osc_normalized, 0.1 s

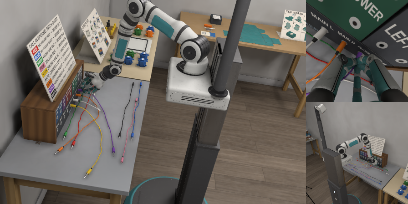R 635 -208 68, 70 0 -71, -22 -95 -22, 2, tips 0 -7 142, 9 -2 143, 4 7 143, -6 10 145, -11 -6 144. Camera 221 1493 1169, 0 -84 -55, -99 -8 13

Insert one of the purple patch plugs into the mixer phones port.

[-0.005, 0.002, -0.005, 0.000, 0.000, 0.000, 1.00, 0.000, -0.085, 0.038, 0.103, -0.031, 0.060, 0.063, 0.084, 0.059, -0.065, 0.088, 0.062, -0.100, -0.035, 0.059]
